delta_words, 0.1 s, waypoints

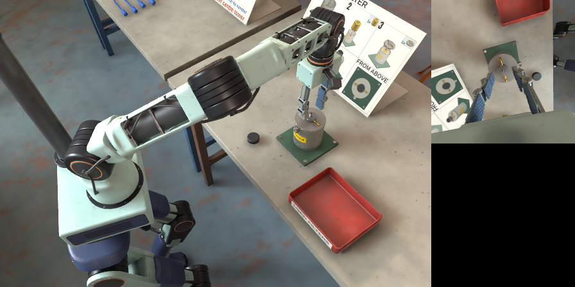R 194 830 725, 0 100 -1, -83 -1 -56, 51. Base. Camera 995, -8 80 59, 99 10 0

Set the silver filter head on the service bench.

R down 25 near 1 tipaway 0 B500500500
